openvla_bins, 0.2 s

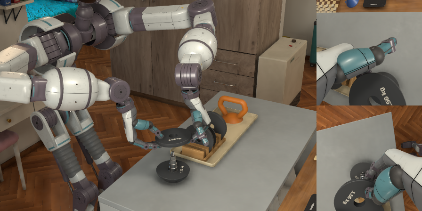R 0 123 1598, 88 33 34, -44 84 32, 10, tips 19 47 151, 34 77 156, 7 80 158. L 105 124 1617, -47 82 31, -86 -35 -37, 0, tips 123 -79 91, 29 -63 151, 6 -62 149. Base. Camera 1004, -3 -89 -45

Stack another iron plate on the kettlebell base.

128 141 134 128 127 129 0 128 128 128 128 127 128 128 128 128 128 140 133 129 127 128 1 128 128 128 128 131 126 129 131 126 128 128 128
